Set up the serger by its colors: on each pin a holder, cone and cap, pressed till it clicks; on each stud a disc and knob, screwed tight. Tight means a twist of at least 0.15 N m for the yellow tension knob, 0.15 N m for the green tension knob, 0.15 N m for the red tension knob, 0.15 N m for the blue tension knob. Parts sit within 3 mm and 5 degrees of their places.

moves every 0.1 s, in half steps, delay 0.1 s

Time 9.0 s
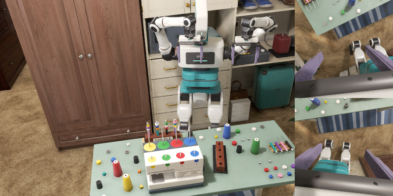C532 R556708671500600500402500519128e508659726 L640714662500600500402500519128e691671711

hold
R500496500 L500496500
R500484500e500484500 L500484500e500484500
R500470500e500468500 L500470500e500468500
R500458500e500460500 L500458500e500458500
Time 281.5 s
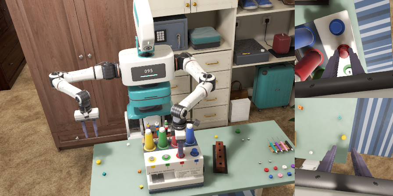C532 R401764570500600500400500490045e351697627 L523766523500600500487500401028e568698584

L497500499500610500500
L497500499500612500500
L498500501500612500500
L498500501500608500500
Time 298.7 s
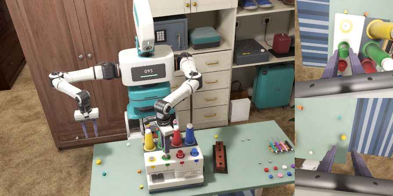C532 R401764570500600500400500490045e351697627 L505758522500600500465500594028e550693581

hold
hold
L501506502
L501514502
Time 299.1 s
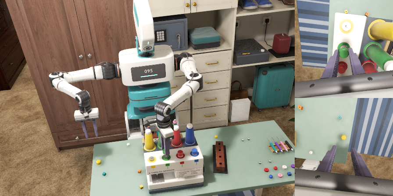C532 R400764570500600500400500490045e351697627 L504760522500600500465500594028e550694581

L502520499
L502520499
L500518500
L500514500
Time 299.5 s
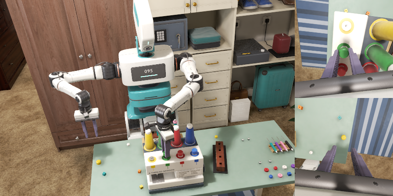C532 R400764570500600500400500490045e351697627 L505764522500600500465500594028e551696581

L500508500
hold
hold
L500502500500534500500
L500502500500572500500
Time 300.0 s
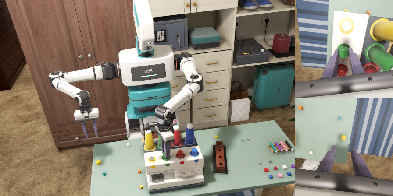C532 R400764570500600500400500490045e351697627 L505765522500600500468500595028e551697581

L500502500500596500500
L500502500500606500500
L500502500500610500500
L500502500500610500500
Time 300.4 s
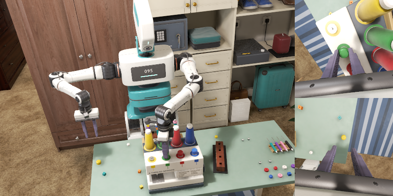C532 R400764570500600500400500490045e351697627 L505765522500600500530500595028e551697581

L500502500500610500500
L501502502500612500500
L501502502500612500500
L501502502500610500500
